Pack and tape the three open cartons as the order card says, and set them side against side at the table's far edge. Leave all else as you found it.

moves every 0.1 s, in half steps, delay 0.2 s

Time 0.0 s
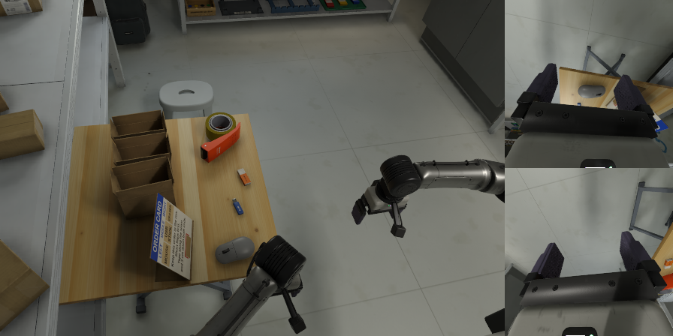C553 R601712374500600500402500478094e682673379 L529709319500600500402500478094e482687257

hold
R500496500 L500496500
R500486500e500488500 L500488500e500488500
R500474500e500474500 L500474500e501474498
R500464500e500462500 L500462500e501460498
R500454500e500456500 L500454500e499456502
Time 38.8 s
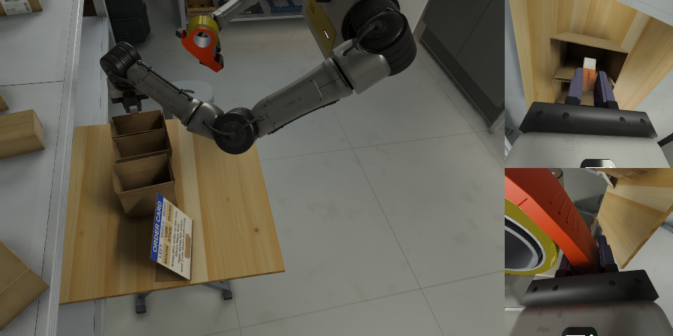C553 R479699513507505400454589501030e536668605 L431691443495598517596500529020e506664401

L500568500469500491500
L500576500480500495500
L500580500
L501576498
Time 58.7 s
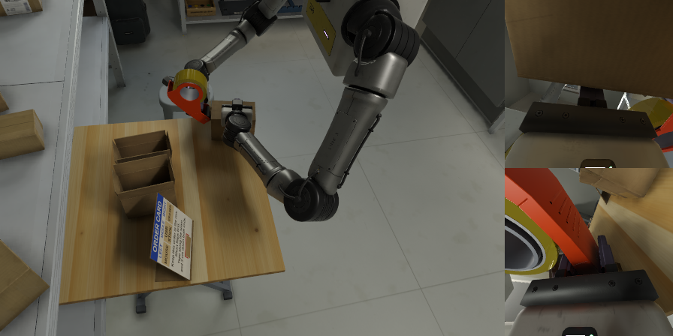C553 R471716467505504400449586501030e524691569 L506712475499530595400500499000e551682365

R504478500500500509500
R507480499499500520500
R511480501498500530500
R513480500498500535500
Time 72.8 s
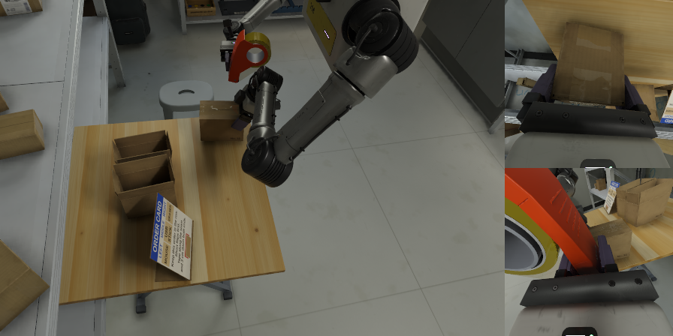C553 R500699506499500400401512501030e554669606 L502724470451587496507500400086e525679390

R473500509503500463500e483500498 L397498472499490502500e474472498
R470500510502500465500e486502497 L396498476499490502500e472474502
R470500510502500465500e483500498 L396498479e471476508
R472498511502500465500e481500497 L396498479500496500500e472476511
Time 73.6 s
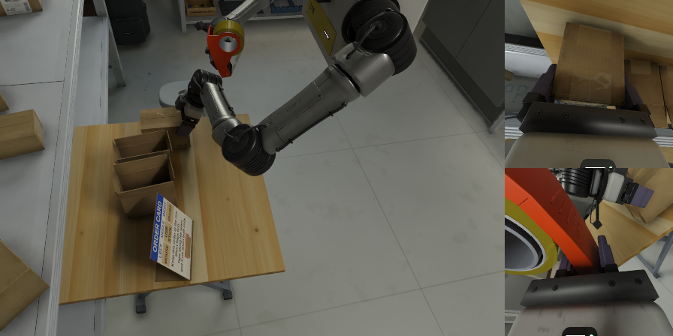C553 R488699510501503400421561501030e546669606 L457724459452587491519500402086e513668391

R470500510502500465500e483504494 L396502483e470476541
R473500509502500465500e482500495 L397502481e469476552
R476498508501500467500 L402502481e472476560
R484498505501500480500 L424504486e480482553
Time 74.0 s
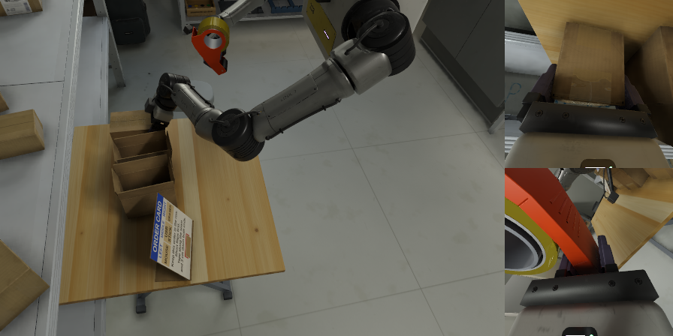C553 R482700512502504400440580502030e541669605 L434725455452587491519500402086e506663398

L452506493499500502510
R502500501500500500500 L481506497
hold
hold
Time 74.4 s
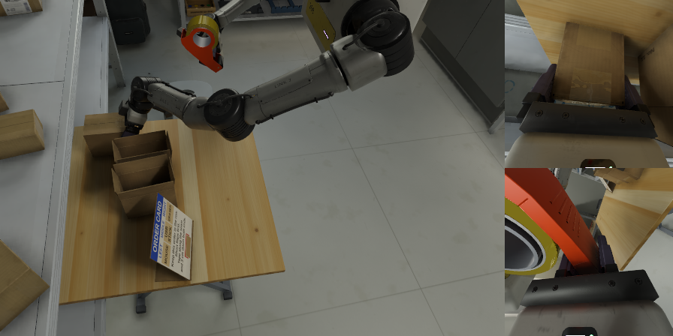C553 R478699513503505400453588503030e538668605 L417725452451587491519500402086e501659409

hold
hold
hold
hold
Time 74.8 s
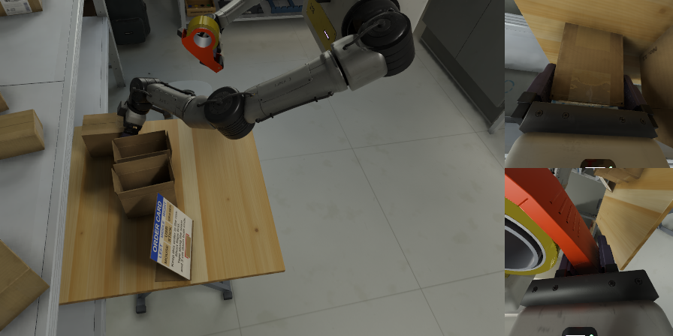C553 R479700513503505400453588503030e538668605 L417726451451587490519500402094e501659410

L520504505499500506500
L540506509499500515500
L553510511496502521500
L554508509496500521500
L532504507498500513500
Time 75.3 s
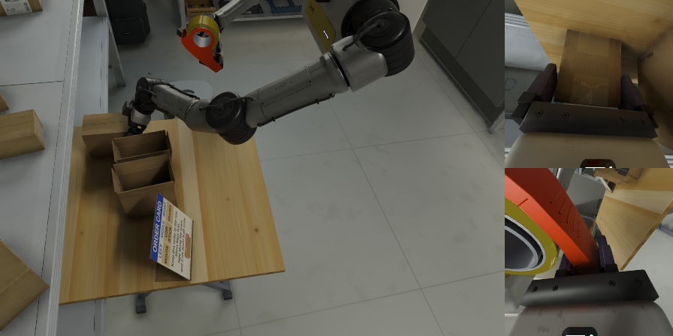C553 R478699513503505400453588503030e538668605 L421726453446584490519500402094e503661406

L508500502
hold
L497500501500500500466
hold
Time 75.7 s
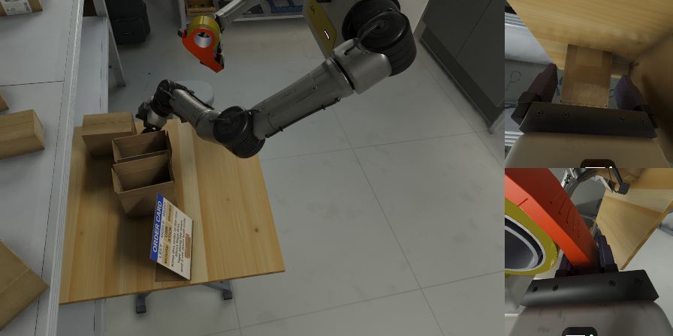C553 R479700513503505400453588503030e538668605 L428727454438578489518500402094e507665401

hold
L500500500
hold
hold
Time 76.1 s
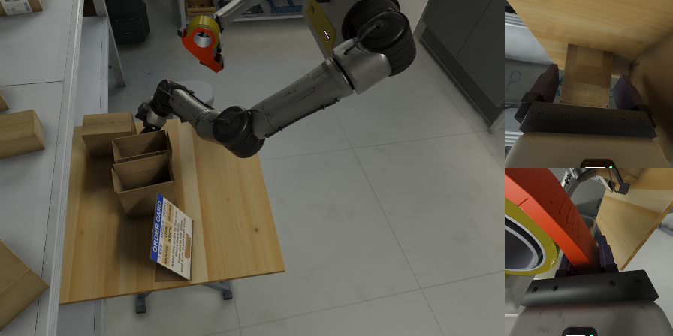C553 R479700513503505400453588503030e538668605 L428727454438578489518500402085e507665401

hold
hold
L498500499499500502500
L486502497499500506500
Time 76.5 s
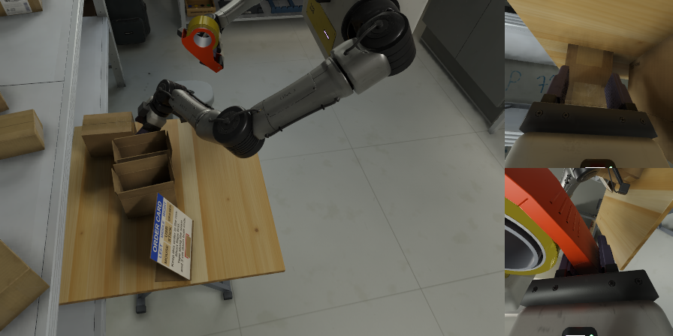C553 R479700513503505400453588503030e538668605 L428727454438578489518500402060e507665401

L471504494499500511500e493494514
L461502493
L454498493
L454498493
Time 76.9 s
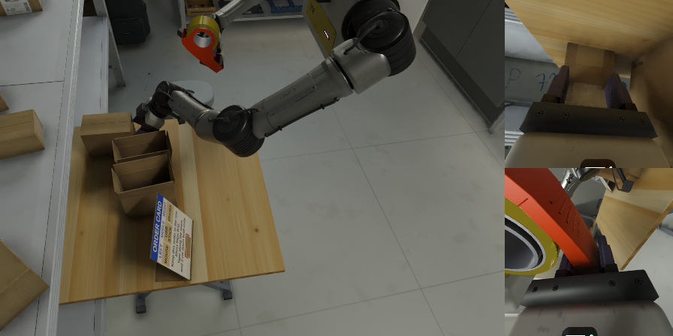C553 R479700513503505400453588503030e538668605 L426728453436576488518500402060e507665402

L458498494
L470500494
L484498496
L504494500501500494500
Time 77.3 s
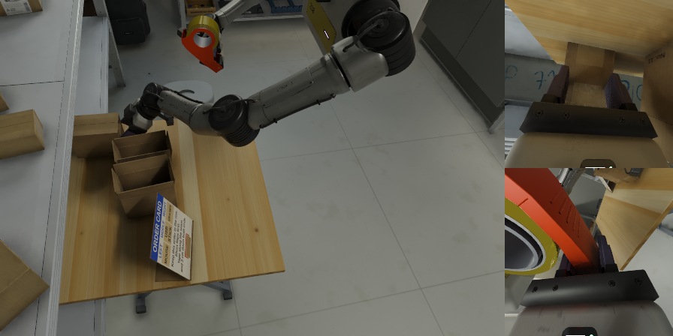C553 R479700513503505400453588503030e538668605 L415728452434575488518501402060e504663409

L521488504502500487500
L519490503501500489500
hold
hold
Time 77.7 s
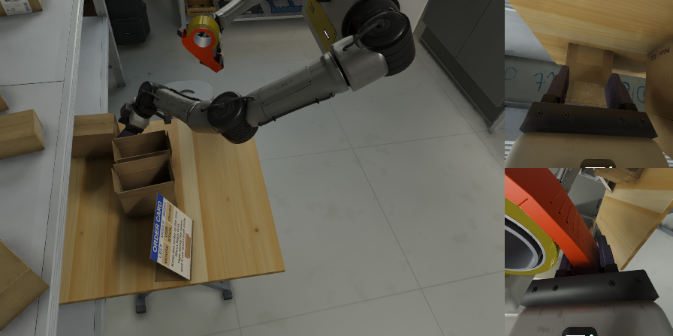C553 R479700513503505400453588503030e538668605 L415727451437577489518500402060e503662408

hold
L512458504504500484470
L526414506506500470500e478454460
L529394504507502463500e475442456
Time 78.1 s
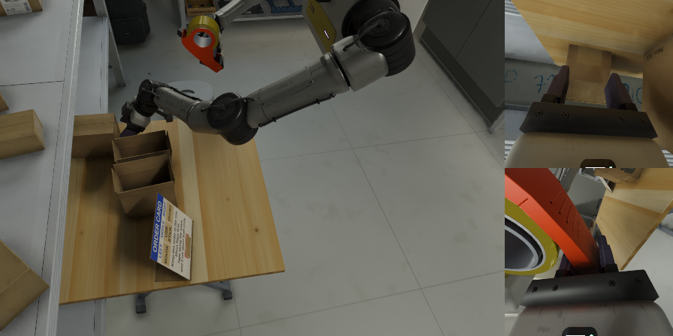C553 R479700513503505400453588503030e538668605 L417726452439579489518500402060e503661408

L534400499504506462500
L538414495499516466500
L540432491497526474500
L535454484493532483500
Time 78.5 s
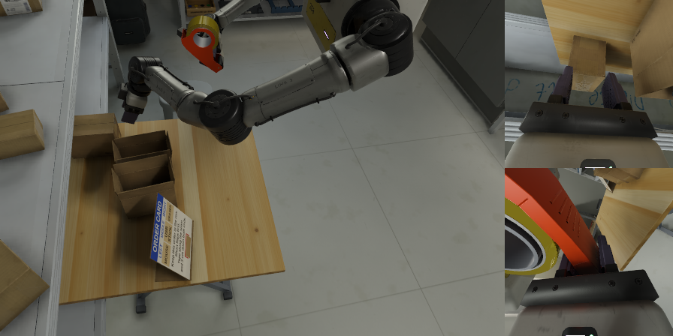C553 R478700513503505400453588503030e538668605 L422709453457590493517500402049e499651399

L529472479492536489500
L525488477492538494500
L523496478491538495500
L522502480490536497500e507486468
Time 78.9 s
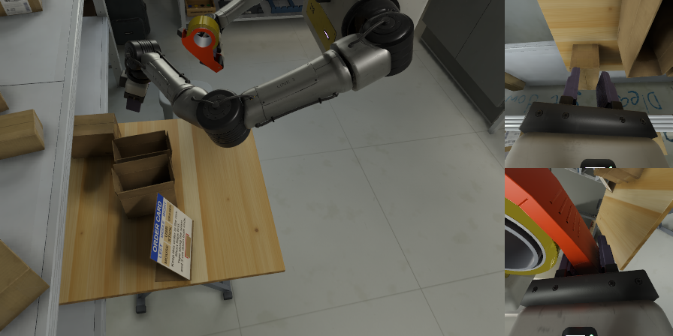C553 R479700513503505400453588503030e538668605 L430695449472596497494495400030e499645391

L520504479491536500500
L521508477491538500500
L523510476491538500500
L524512474492538498500
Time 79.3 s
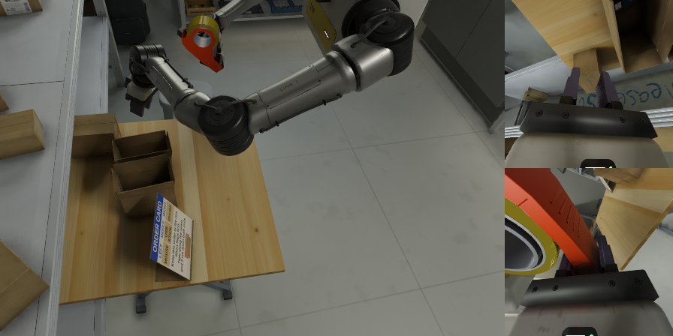C553 R479700513503505400453588503030e538668605 L435695445473596498466488407030e500643384

L526512475491538495500
L528512476491536495500
L527510478491534495500
L517506484495522497500
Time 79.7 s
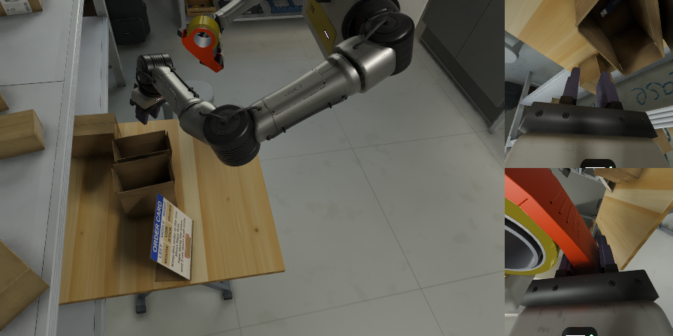C553 R479700513503505400453588503030e538668605 L440698440473596499444484419030e504642377

hold
hold
hold
hold
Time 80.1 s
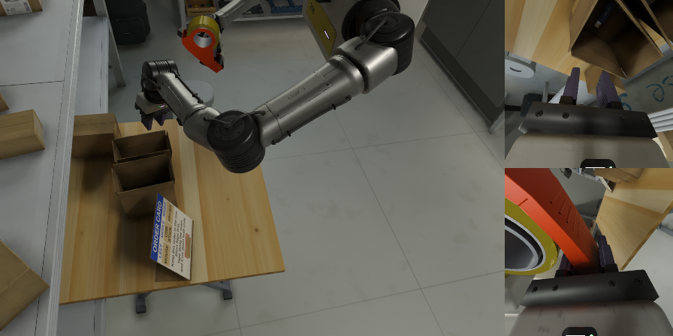C553 R479700513503505400453588503030e538668605 L445699436475597499428481433030e506642373

hold
L501500503500502500500
L503500508498506499500e502510505
L506498514498514499500e507526508
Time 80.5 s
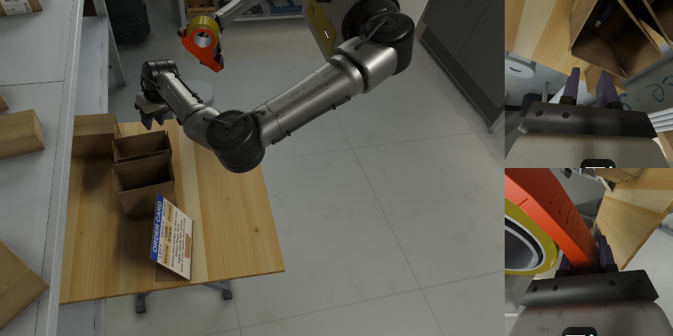C553 R479700513503505400453588503030e538668605 L444699436475597499428481433030e506642373

L510498521497520501500e512542511
L512498520495524502500e519558516
L513496514493526501500e526568520
L514496503494526499500e534574522
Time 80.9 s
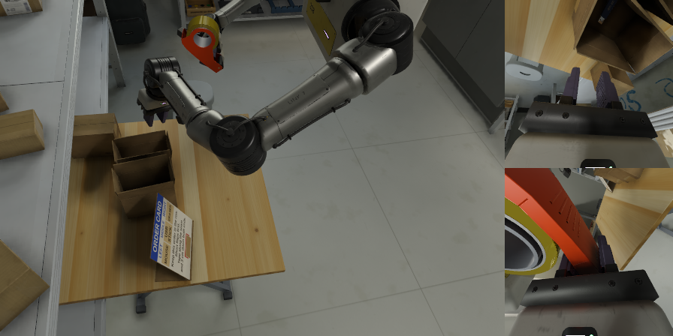C553 R479700513503505400453588503030e538668605 L446699439475597500421480442030e507647374

L514500489494522499500e540576523
L518504478493520496500e545574523
L521508468492516494500e546570524
L523512460490512493500e545562521
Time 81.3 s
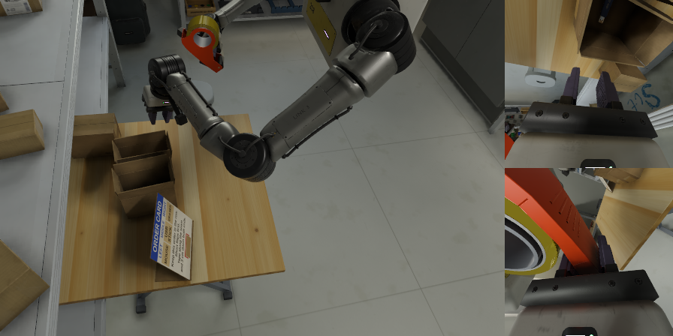C553 R479700513503505400453588503030e538668605 L449698439476597500412478459030e514662379

L524514458493510492500e543552517
L524512463495506493500e537542515
L518510469495504493500e529530513
L512508481e516516508
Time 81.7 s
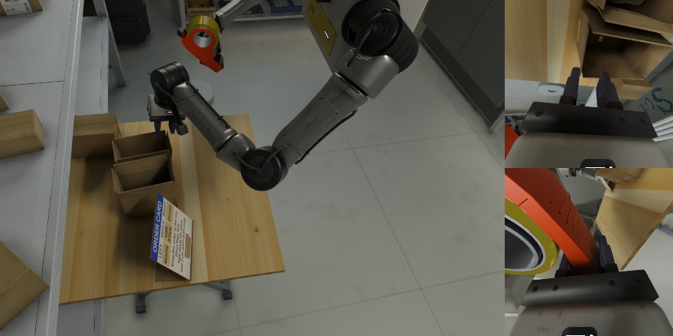C553 R479700513503505400453588503030e538668605 L454701430482598497407482468030e524676383

Le507506504
hold
hold
hold
